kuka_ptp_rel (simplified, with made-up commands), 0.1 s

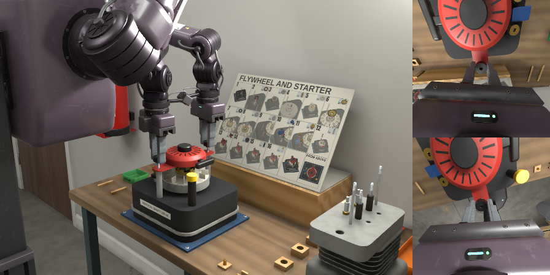R joints 133 -5 -132 123 -32 16 -140, 326 -3 216, 0 0 -100, -19 -98 0, 25. L joints 99 6 -110 78 -74 13 151, 512 -4 215, 0 0 -100, 19 98 0, 25. Torso joints 810. Base. Camera -332 -818 598, 68 66 -30, 70 -72 0

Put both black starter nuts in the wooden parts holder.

R: PTP_REL {A1 2.63, A2 1.78, A3 1.48, A4 0.79, A5 -0.62, A6 2.74, A7 0.07}
R: GRIP(14.3)
L: PTP_REL {A1 1.89, A2 1.21, A3 -0.40, A4 1.98, A5 0.08, A6 1.24, A7 0.59}
L: GRIP(14.3)
